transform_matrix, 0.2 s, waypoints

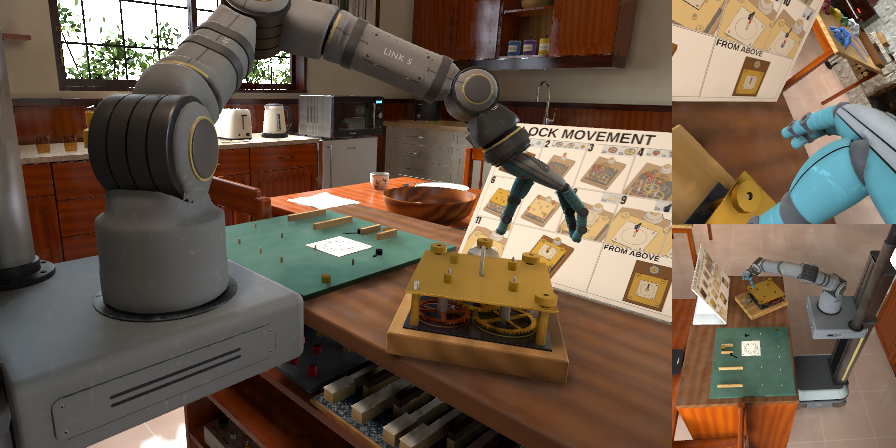R 529 -188 134, -3 -3 -100, 53 -85 1, 81, tips 12 -11 103, 20 90 104, 6 90 105. Base. Camera -145 -499 323, 65 71 -26, 74 -67 1
matrix: 0.845 0.534 -0.025 0.529 0.533 -0.845 -0.033 -0.188 -0.039 0.014 -0.999 0.134; gripper: 0.081; thumb: 0.012 -0.011 0.103; index: 0.020 0.090 0.104; middle: 0.006 0.090 0.105
base: 0.000 0.000 0.000

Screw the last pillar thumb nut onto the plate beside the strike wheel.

matrix: 0.773 0.634 -0.028 0.541 0.633 -0.773 -0.031 -0.144 -0.041 0.006 -0.999 0.154; gripper: 0.057; thumb: 0.013 0.008 0.104; index: 0.020 0.075 0.105; middle: 0.006 0.075 0.105
